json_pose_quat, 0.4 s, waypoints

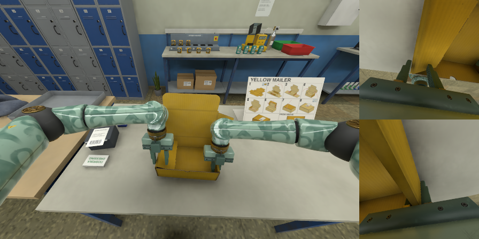R 417 -125 802, -32 -2 -95, 1 -100 2, 9. L 411 108 864, -32 -5 -95, 2 -100 5, 40. Base. Head 5 43. Camera 171 8 1322, 73 7 -68, 9 -100 0
{"right": {"position": [0.417, -0.125, 0.802], "rotation": [0.010, 0.986, 0.004, -0.164], "gripper": 0.009}, "left": {"position": [0.411, 0.108, 0.864], "rotation": [0.026, 0.986, 0.005, -0.162], "gripper": 0.040}, "base": [0.000, 0.000, 0.000], "head": [0.092, 0.742]}

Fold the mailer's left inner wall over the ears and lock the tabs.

{"right": {"position": [0.416, -0.126, 0.797], "rotation": [0.018, 0.982, -0.002, -0.187], "gripper": 0.008}, "left": {"position": [0.412, 0.116, 0.833], "rotation": [-0.011, 0.983, -0.001, -0.181], "gripper": 0.026}}
